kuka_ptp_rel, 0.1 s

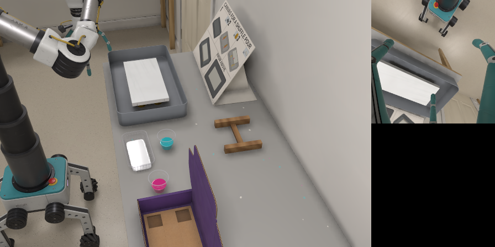R joints 54 15 -75 104 -123 102 169, 352 81 163, 0 0 -100, -4 100 0, 175, tips 0 -106 194, 92 54 194, -92 53 193. Torso joints 526. Base. Camera 491 -1323 1044, 14 73 -67, 98 -19 0

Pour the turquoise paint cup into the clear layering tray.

PTP_REL {A1 0.18, A2 0.19, A3 -0.11, A4 -0.02, A5 0.18, A6 -0.18, A7 -1.07}
